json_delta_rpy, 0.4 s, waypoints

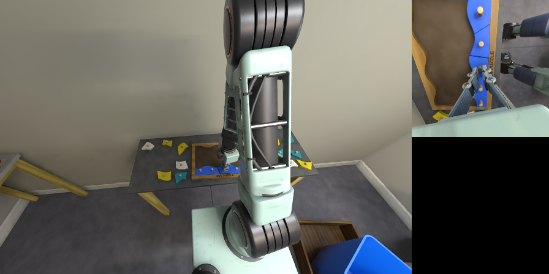R 325 -6 60, -1 0 -100, -98 -21 1, 11. Base. Camera -5 127 741, 62 -6 -78, -10 -99 0

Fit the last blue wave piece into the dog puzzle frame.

{"arm": {"position": {"x": -1.3, "y": -0.5, "z": -6.6}, "rotation": {"roll": 0.0, "pitch": 0.0, "yaw": -0.5}, "grip": 0.05}, "base": {"forward": -0.2, "left": -0.1, "turn_left": 0.0}}
